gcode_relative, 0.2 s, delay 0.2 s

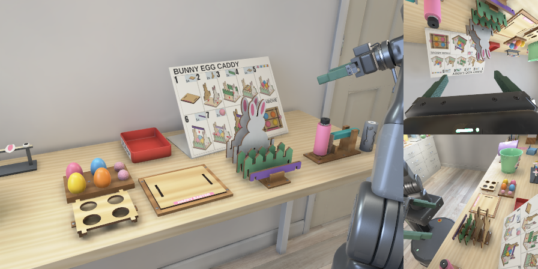R 472 -259 1067, 76 46 -47, -50 86 3, 110. Base. Camera -161 418 1269, 83 -39 -40, -43 -90 1

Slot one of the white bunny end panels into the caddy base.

G91 G1 X2.3 Y2.6 Z0.6 A-3.0 B-1.8 C3.5 S70.0
